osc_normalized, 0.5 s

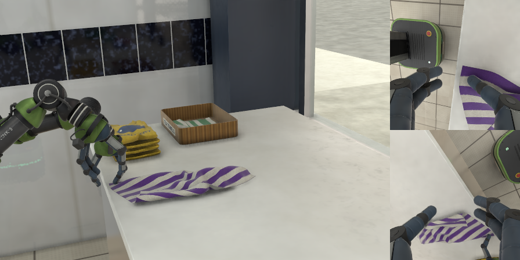R 461 -229 172, 24 1 -97, -84 51 -21, 60, tips 0 -39 146, 12 38 146, -12 38 146. L 486 61 22, -16 1 -99, 99 1 -16, 39, tips 0 29 145, 12 -28 146, -12 -28 146. Base. Camera 326 -1430 644, 28 91 -30, 95 -31 -5

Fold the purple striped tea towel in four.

[0.001, 0.005, 0.000, 0.002, -0.008, -0.014, 0.05, 0.000, 0.000, 0.000, 0.000, 0.000, 0.000, 0.000, 0.000, 0.000, -0.004, 0.000, 0.005, -0.002, -0.020, -0.005, 0.37, 0.000, -0.006, -0.003, 0.000, 0.000, 0.000, 0.000, 0.000, 0.000, 0.000, 0.000, 0.000]
